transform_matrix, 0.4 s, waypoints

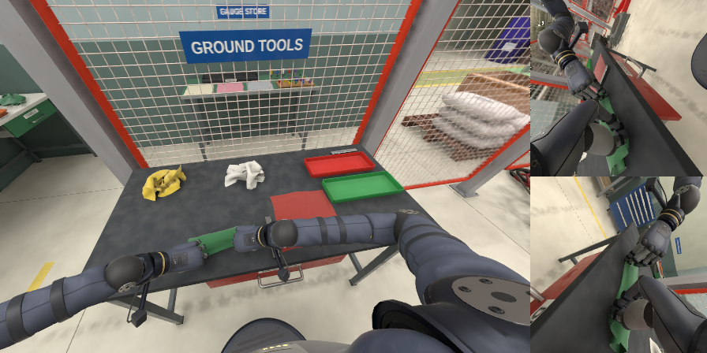R 414 -26 869, 47 -2 -88, 6 100 2, 0, tips 15 41 125, 21 52 126, 4 51 126, -13 47 122, -28 49 109. L 403 137 870, 47 -6 -88, 8 100 -2, 0, tips 14 -40 124, 22 -49 125, 8 -51 126, -13 -47 121, -28 -49 109. Base. Head -15 45. Camera 129 -21 1479, 68 -18 -71, -26 -97 0
right matrix: -0.881 0.061 0.469 0.414 0.061 0.998 -0.015 -0.026 -0.469 0.016 -0.883 0.869; gripper: 0.000; thumb: 0.015 0.041 0.125; index: 0.021 0.052 0.126; middle: 0.004 0.051 0.126; ring: -0.013 0.047 0.122; little: -0.028 0.049 0.109
left matrix: -0.879 0.081 0.471 0.403 0.061 0.996 -0.057 0.137 -0.474 -0.022 -0.880 0.870; gripper: 0.000; thumb: 0.014 -0.040 0.124; index: 0.022 -0.049 0.125; middle: 0.008 -0.051 0.126; ring: -0.013 -0.047 0.121; little: -0.028 -0.049 0.109
base: 0.000 0.000 0.000
head: -0.260 0.786

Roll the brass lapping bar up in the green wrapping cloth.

right matrix: -0.889 0.062 0.454 0.412 0.064 0.998 -0.012 -0.027 -0.454 0.018 -0.891 0.868; thumb: 0.020 0.078 0.105; index: 0.019 0.029 0.116; middle: 0.005 0.041 0.120; ring: -0.013 0.048 0.122; little: -0.028 0.050 0.109
left matrix: -0.888 0.072 0.455 0.401 0.056 0.997 -0.048 0.138 -0.457 -0.017 -0.889 0.869; thumb: 0.019 -0.075 0.106; index: 0.018 -0.028 0.114; middle: 0.005 -0.039 0.119
base: 0.000 0.000 -0.001
head: -0.259 0.787
